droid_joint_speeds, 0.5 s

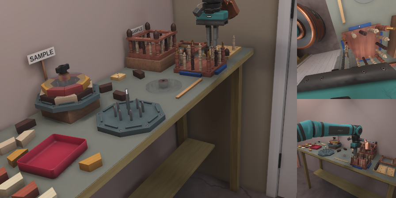R joints 0 4 93 0 83 73, 699 0 985, 0 0 -100, 96 29 0, 13. Camera -127 950 1324, 73 -55 -41, -63 -77 -9

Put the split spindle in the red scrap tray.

[-0.22, -0.01, -0.16, -0.06, 0.15, -0.14, 0.91]
